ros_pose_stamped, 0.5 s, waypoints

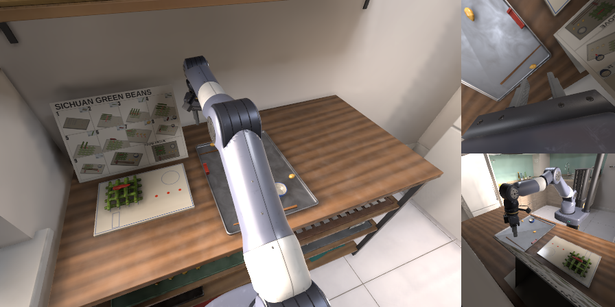R 728 16 159, 11 -5 -99, 40 92 0, 40. Base. Camera 20 129 674, 68 -22 -70, -30 -95 0
pose: {position: {x: 0.7278, y: 0.0164, z: 0.1586}, orientation: {x: 0.203, y: 0.977, z: -0.012, w: 0.060}}
gripper: {position: 0.0398}
base: {forward: 0.0000, left: 0.0000, turn_left: 0.000}

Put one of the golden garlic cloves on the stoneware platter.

pose: {position: {x: 0.7427, y: -0.0217, z: 0.0719}, orientation: {x: 0.054, y: 0.996, z: -0.006, w: 0.077}}
base: {forward: 0.0001, left: 0.0001, turn_left: 0.000}
